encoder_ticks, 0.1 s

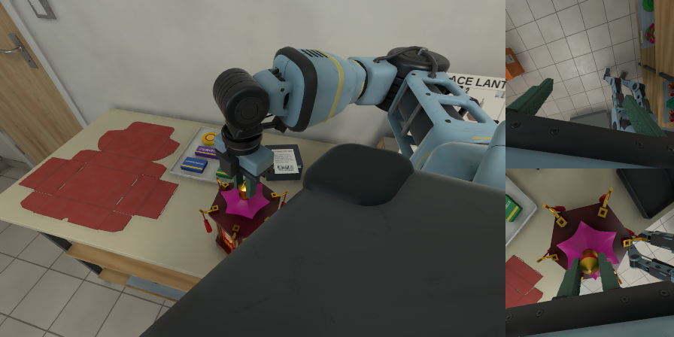R joints 102 64 -84 131 90 -93 156, 357 -265 1009, -1 0 -100, -100 -2 1, 26. L joints 130 90 -82 132 -69 112 -134, 279 403 1147, 1 0 -100, 0 -100 0, 110. Torso joints 474. Base. Head -45 46. Camera 124 -57 1395, 49 -49 -72, -71 -71 0
3213,2771,1096,3538,3070,990,3822,26,3529,3071,1111,3548,1263,3323,525,110,474,0,0,2048,1537,2575

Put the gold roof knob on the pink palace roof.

3213,2771,1096,3538,3070,990,3822,40,3529,3071,1111,3548,1263,3323,525,110,474,0,0,2048,1537,2575
